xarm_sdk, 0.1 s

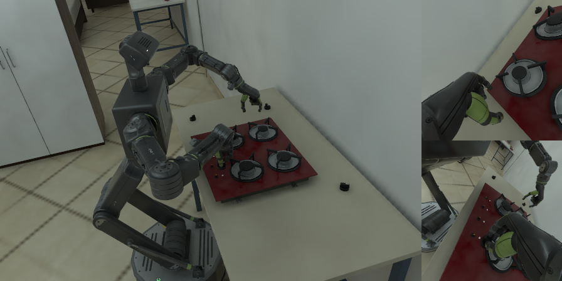R 313 -162 140, 1 0 -100, -9 100 0, 6, tips 15 36 123, 21 59 124, 4 56 125, -13 54 122, -28 56 109. L 477 256 127, -1 0 -100, -99 14 1, 40, tips 15 -9 125, 15 -84 125, 6 -43 74, -10 -40 66, -22 -40 58. Base. Camera 374 -1249 983, -7 83 -56, 99 0 -11
right.set_servo_cartesian([313.5, -161.8, 139.6, 179.9, 0.3, -175.1])
right.set_gripper_position(57)
right.move_thumb(15.0, 35.9, 123.4)
right.move_index(20.6, 58.6, 124.3)
right.move_middle(3.9, 56.0, 125.4)
right.move_ring(-12.7, 53.9, 121.9)
right.move_little(-27.8, 56.4, 109.3)
left.set_servo_cartesian([477.1, 256.1, 126.5, 179.5, -0.3, -98.1])
left.set_gripper_position(352)
left.move_thumb(15.2, -8.9, 124.5)
left.move_index(15.2, -84.2, 125.4)
left.move_middle(6.4, -43.3, 73.9)
left.move_ring(-9.8, -40.3, 65.9)
left.move_little(-21.6, -39.7, 58.5)
base.move(0.0, 0.0, 0.0)

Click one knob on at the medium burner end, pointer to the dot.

right.set_servo_cartesian([291.3, -144.9, 118.8, 180.0, 0.3, -167.1])
right.set_gripper_position(0)
right.move_thumb(13.8, 55.0, 115.6)
right.move_index(20.3, 48.3, 120.4)
right.move_middle(4.9, 46.4, 120.6)
right.move_little(-27.7, 56.4, 109.3)
left.set_servo_cartesian([501.0, 310.2, 122.3, 179.8, 0.0, -91.1])
left.move_thumb(14.7, -8.6, 124.5)
left.move_index(14.5, -84.1, 125.4)
left.move_middle(6.4, -43.3, 74.0)
left.move_ring(-9.8, -40.4, 66.2)
left.move_little(-20.8, -39.8, 59.1)
base.move(0.2, -0.1, 0.0)
